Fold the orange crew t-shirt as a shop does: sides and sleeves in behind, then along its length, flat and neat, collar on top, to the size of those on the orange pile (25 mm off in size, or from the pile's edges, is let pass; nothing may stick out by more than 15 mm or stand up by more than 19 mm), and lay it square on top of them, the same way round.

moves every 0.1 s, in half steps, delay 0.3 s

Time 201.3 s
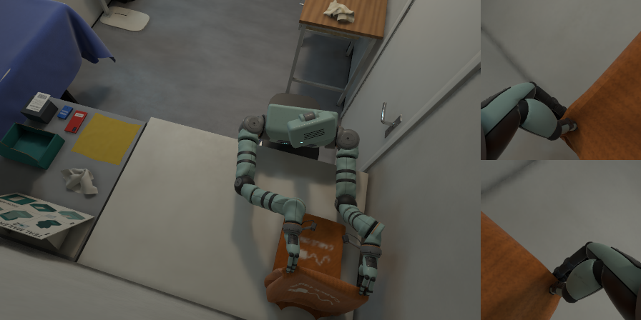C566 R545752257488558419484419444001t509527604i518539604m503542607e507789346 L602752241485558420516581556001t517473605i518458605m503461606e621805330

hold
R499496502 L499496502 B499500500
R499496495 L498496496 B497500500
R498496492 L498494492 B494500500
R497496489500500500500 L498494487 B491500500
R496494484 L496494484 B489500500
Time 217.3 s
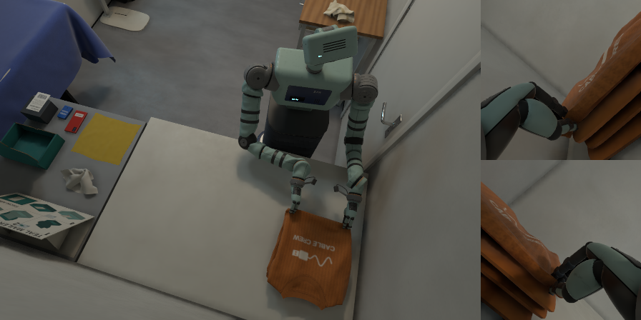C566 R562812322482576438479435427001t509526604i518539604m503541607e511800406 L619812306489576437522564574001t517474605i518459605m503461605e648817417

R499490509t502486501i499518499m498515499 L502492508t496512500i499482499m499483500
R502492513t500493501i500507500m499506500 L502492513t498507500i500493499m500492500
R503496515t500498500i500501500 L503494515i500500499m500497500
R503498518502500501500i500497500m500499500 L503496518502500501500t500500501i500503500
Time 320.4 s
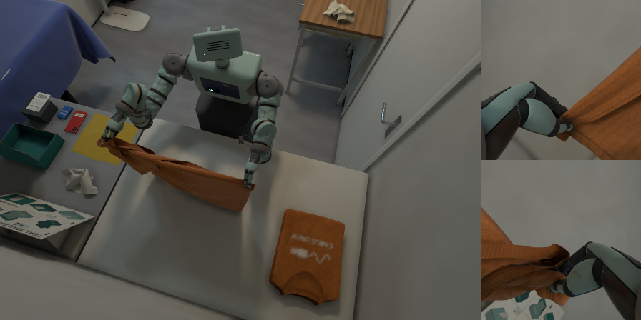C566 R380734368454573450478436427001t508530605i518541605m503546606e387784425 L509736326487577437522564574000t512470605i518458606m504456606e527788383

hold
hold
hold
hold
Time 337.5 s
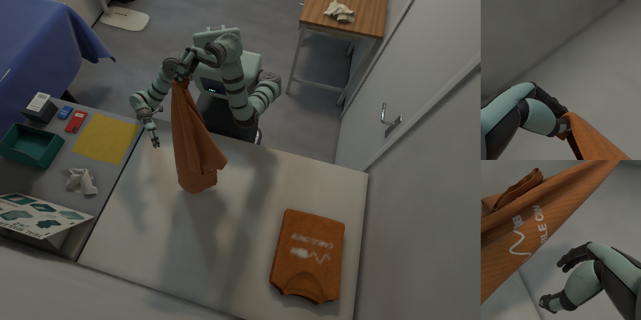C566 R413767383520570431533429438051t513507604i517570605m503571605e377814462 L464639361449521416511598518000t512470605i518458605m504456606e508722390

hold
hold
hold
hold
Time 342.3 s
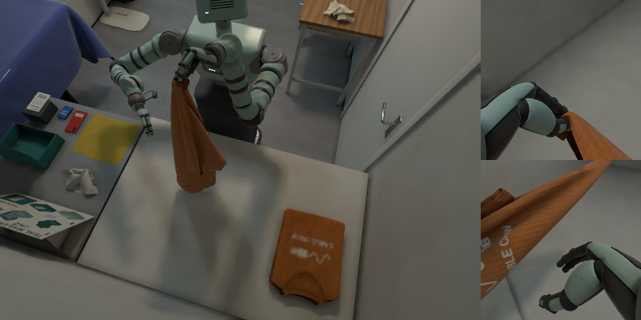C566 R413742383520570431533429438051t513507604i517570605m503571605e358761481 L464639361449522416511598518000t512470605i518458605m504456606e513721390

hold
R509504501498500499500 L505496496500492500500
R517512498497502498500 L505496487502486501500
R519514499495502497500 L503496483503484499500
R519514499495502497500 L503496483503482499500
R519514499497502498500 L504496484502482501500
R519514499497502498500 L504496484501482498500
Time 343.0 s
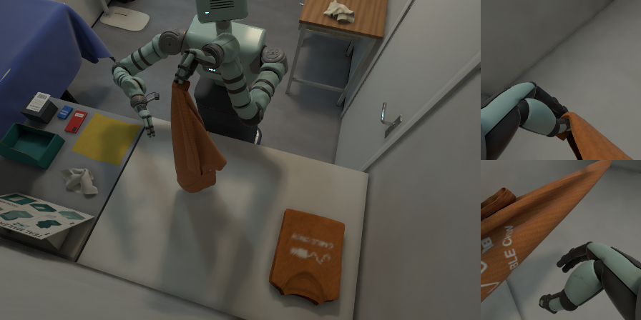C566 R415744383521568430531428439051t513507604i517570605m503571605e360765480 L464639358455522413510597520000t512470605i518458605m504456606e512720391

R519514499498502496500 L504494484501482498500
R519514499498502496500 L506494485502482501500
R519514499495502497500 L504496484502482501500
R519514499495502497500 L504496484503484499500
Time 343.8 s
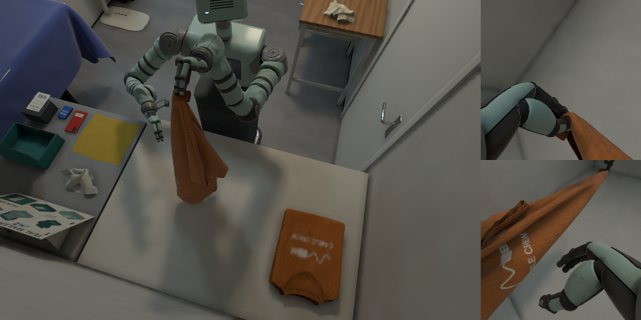C566 R422752381522563426526423442051t513507604i517570605m503571605e369779479 L465639350480526406505596526000t512470605i518458605m504456606e509716393

R523512500494504499500 L502496489502484501500i495529481
R525510501494504499500 L502496489503484499500
R528512500497504498500 L500496488503482499500
R526512499497504498500 L500496488502482501500
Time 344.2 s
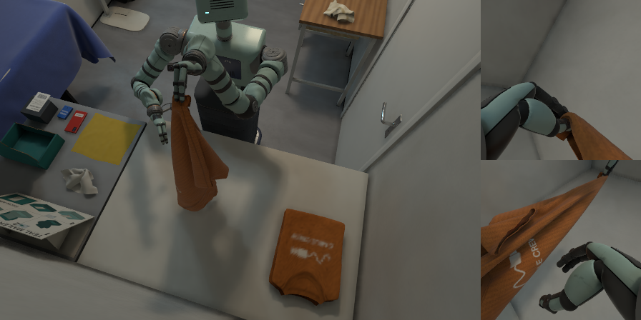C566 R426756381521561423523421444051t513507604i517570605m503571605e376786479 L465639345493527404501596527000t511470605i518458605m504456606e507713394

R525512501496504500500 L501496487502484501500
R525512501496504500500 L500496488502484501500
R526510499497504498500 L502496489502482501500
R526512499497504498500 L502496489502482501500
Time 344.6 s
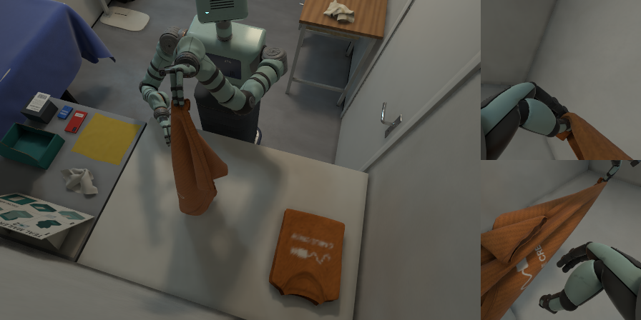C566 R431759380519558421520418446051t513507604i517570605m503571605e384792479 L465639342506529405498596529000t511470605i518458605m504456606e504710396

R525512501496504500500 L501496487502484501500
R523510500496504500500 L500496488500484500500
R516506500498504499500
L503498502500498500500
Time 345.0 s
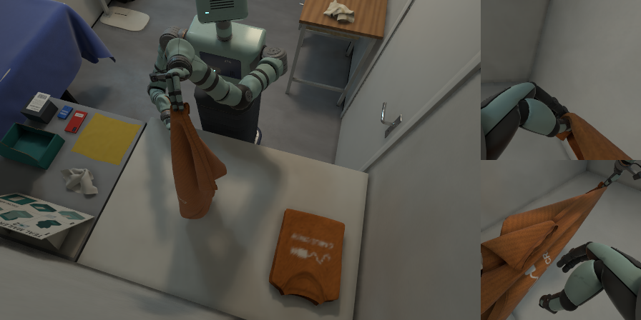C566 R436762379517555418518417448051t513507604i517570605m503571605e393798479 L465639339519531407493595530000t511470605i518458605m504455606e501705399

hold
L503496502
hold
L502496504500500500500
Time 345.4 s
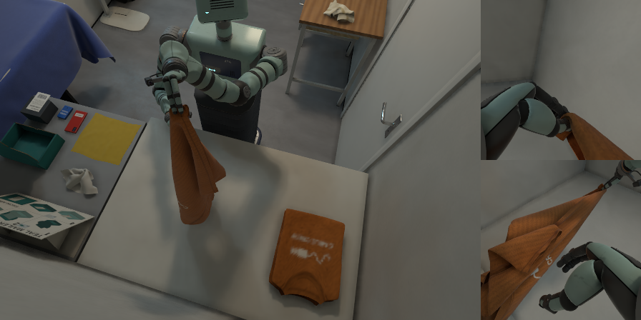C566 R438764379516554417516416448051t513507604i517570605m503571605e398801480 L465639337524531408492595530000t511470605i518458605m504455606e499703401

hold
hold
L505496503
hold
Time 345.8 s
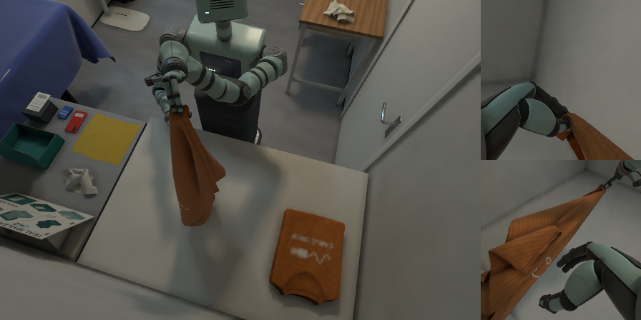C566 R438764379516554417516416448051t513507604i517570605m503571605e398801480 L465639337524531408492595530000t511470605i518458605m504455606e499702401

hold
hold
hold
hold
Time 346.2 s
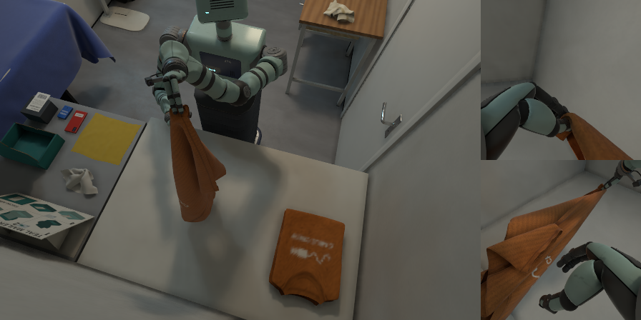C566 R438764379516554417516416448051t513507604i517570605m503571605e398801480 L465639337524531408492595530000t511470605i518458605m504455606e499702401

hold
hold
hold
hold
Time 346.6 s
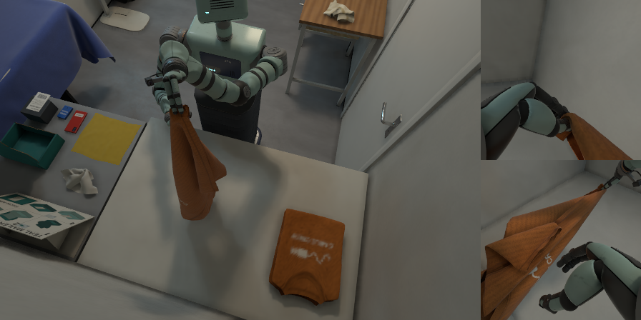C566 R438764379516554417516416448051t513507604i517570605m503571605e398801480 L465639337524531408492595530000t511470605i518458605m504455606e499703401

hold
hold
hold
hold
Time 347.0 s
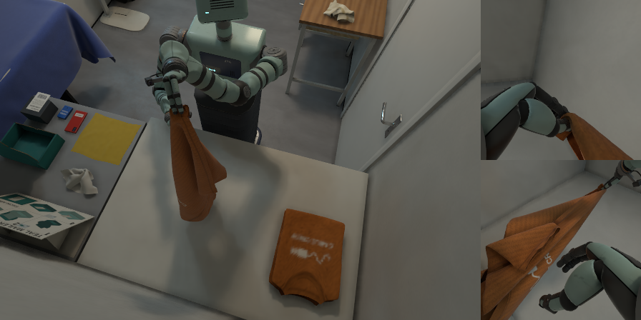C566 R438764379516554417516416448051t513507604i517570605m503571605e398801480 L465639337524531408492595530000t511470605i518458605m504455606e499703401

hold
hold
hold
hold
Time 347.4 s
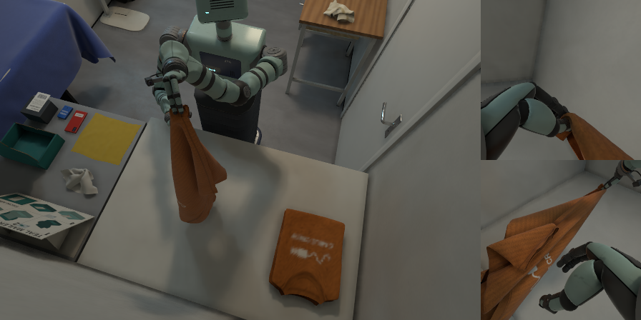C566 R438764379516554417516416448051t513507604i517570605m503571605e398801480 L465639337524531408492595530000t511470605i518458605m504455606e499703401

hold
hold
hold
hold
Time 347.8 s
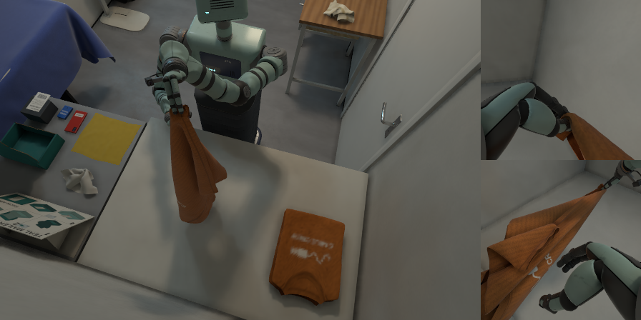C566 R438764379516554417516416448051t513507604i517570605m503571605e398801480 L465639337524531408492595530000t511470605i518458605m504455606e499703401

hold
hold
hold
hold
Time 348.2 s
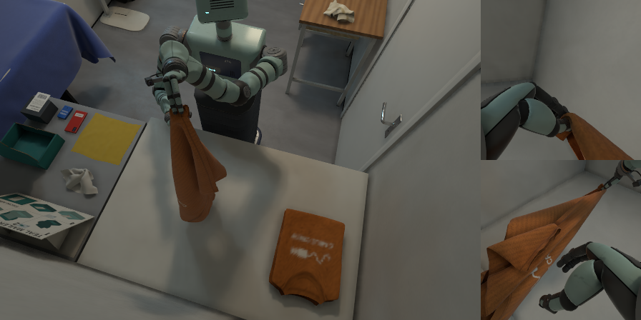C566 R438764379516554417516416448051t513507604i517570605m503571605e398801480 L465639337524531408492595530000t511470605i518458605m504455606e499703401

hold
hold
hold
hold
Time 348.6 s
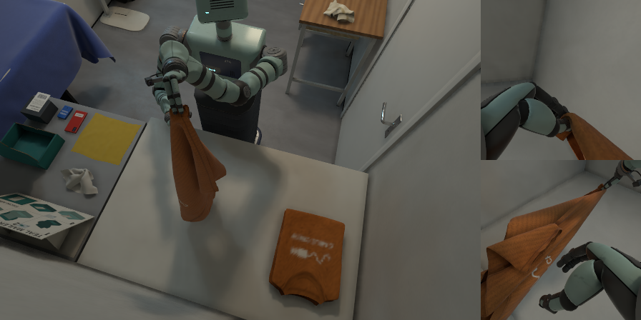C566 R438764379516554417516416448051t513507604i517570605m503571605e398801480 L465639337524531408492595530000t511470605i518458605m504455606e499703401

hold
hold
hold
hold
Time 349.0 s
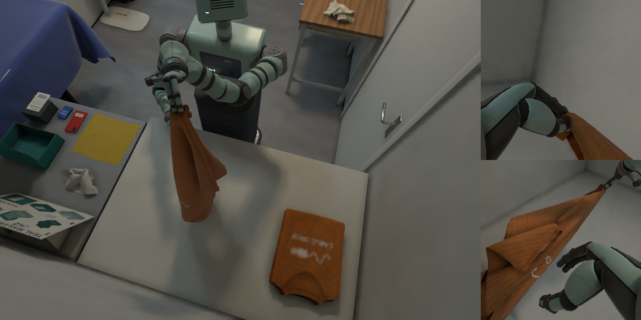C566 R438764379516554417516416448051t513507604i517570605m503571605e398801480 L465639337524531408492595530000t511470605i518458605m504455606e499702401

hold
hold
hold
hold
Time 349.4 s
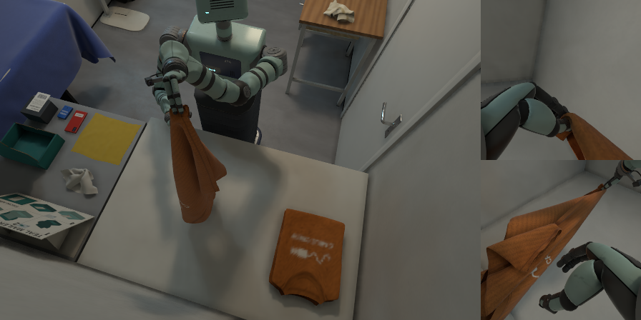C566 R438764379516554417516416448051t513507604i517570605m503571605e398801480 L465639337524531408492595530000t511470605i518458605m504455606e499702401

hold
hold
hold
hold
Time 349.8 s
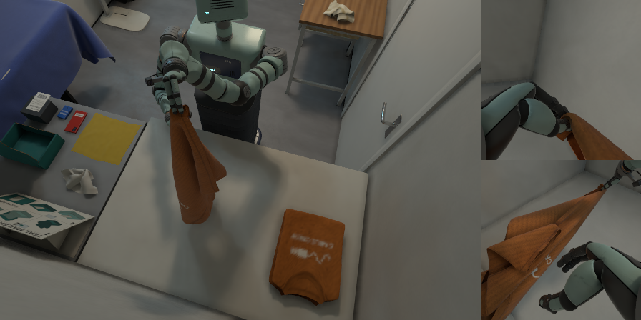C566 R438764379516554417516416448051t513507604i517570605m503571605e398801480 L465639337524531408492595530000t511470605i518458605m504455606e499702401

hold
hold
hold
hold
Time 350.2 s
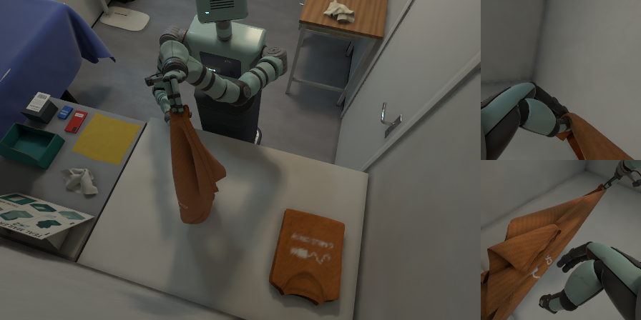C566 R438764379516554417516416448051t513507604i517570605m503571605e398801480 L465639337524531408492595530000t511470605i518458605m504455606e499702401

hold
hold
hold
hold
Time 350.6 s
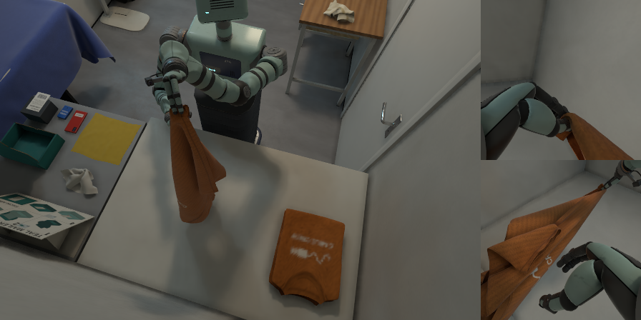C566 R438764379516554417516416448051t513507604i517570605m503571605e398801480 L465639337524531408492595530000t511470605i518458605m504455606e499702401

hold
hold
hold
Li495529481
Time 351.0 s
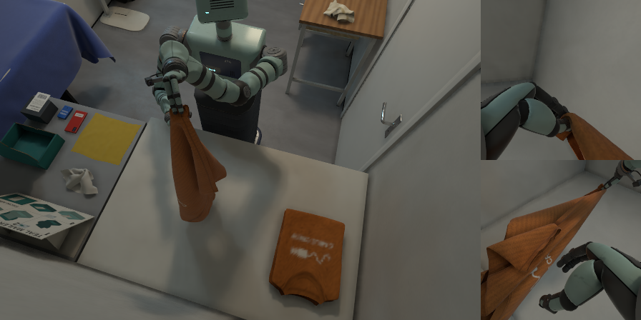C566 R438764379516554417516416448051t513507604i517570605m503571605e398801480 L465639337524531408492595530000t511470605i518458605m504455606e499702401

hold
R500498500505496496500t500506500i500495500m500495500
R496498495513490489500
R493500492521486484500t500501500i501500500m500500501
R493500492523484483500t501511499i500494499m500497500
R491500492523484483500t500501500i500499500m500498500
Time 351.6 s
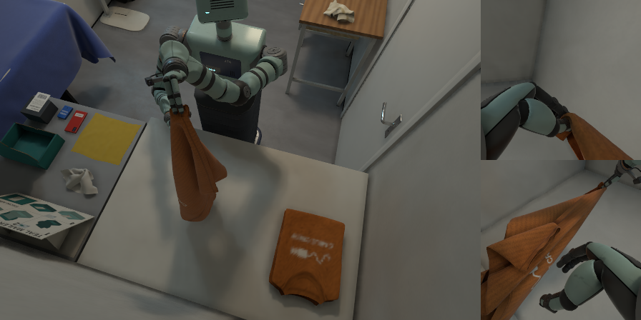C566 R438764379517555418516417447049t513508604i517570606m503570605e397800480 L465639337524531408492595530000t511470605i518458605m504455606e499703401

R492498493523484483500t500507499i500494499m500496499
R493498492523484483500t499497500i500502500m500499500
R493500492522484485500
R493500492522486485500t500496501
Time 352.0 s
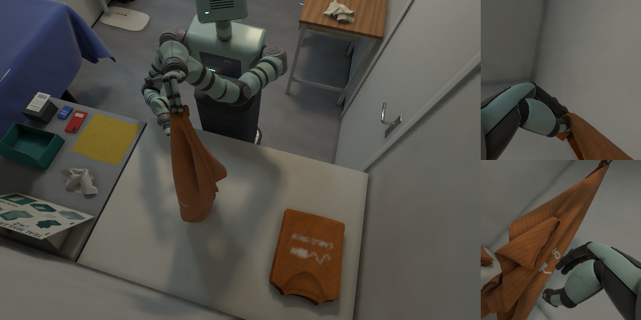C566 R436765377535565433512426434037t513516604i518564605m503566605e387794475 L465639337524531408492595530000t511470605i518458605m504455606e499703401

R493500492523486483500m500501500
R493500492523484483500
R494500490523484483500
R494500490520488481500
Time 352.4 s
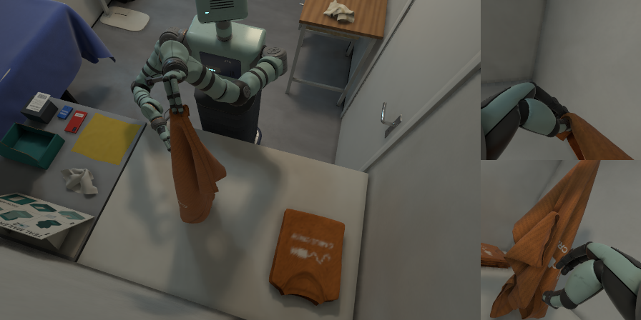C566 R435766375551570450512437423039t512513604i518566605m503565605e377784471 L465639337524531408492595530000t511470605i518458605m504455606e499703401

R495500493519494479500
R497500494517498478500
R497502494517500478500
R497502494517498478500
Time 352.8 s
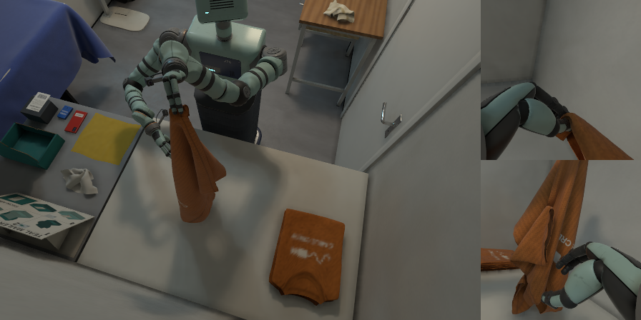C566 R434766373563570466512447416041t513513605i518566605m503566605e371776468 L465639337524531408492595530000t511470605i518458605m504455606e499703401

R497502494516498477500
R497502494516500477500
R497502494518500476500
R497502494518498476500
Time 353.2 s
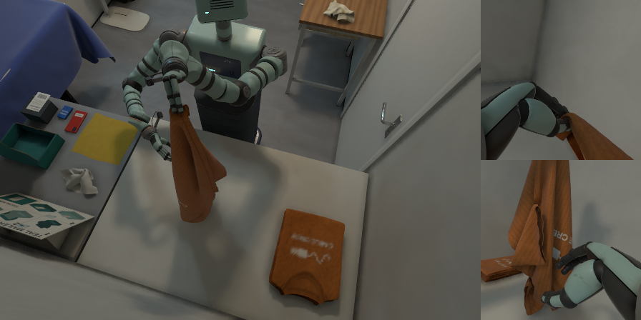C566 R433767372576561476505458409041t513513605i518566605m503566605e371775467 L465639337524531408492595530000t511470605i518458605m504455606e499703401

R499502495516498477500
R499502495516500477500
R498502492517500478500
R500502493517498478500
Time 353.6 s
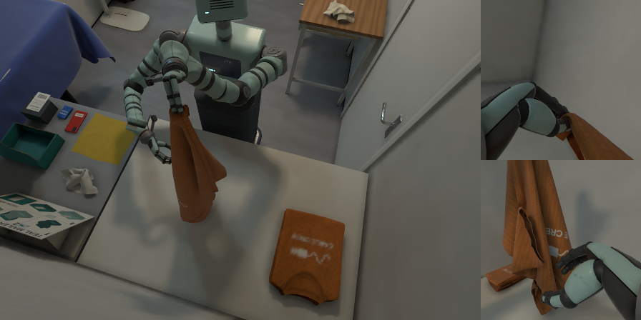C566 R432768370586548484499470405041t513513605i518566605m503566605e372776466 L465639337524531408492595530000t511470605i518458605m504455606e499703401

R499502495517498478500
R498502496513500482500
hold
R503498502501500498500
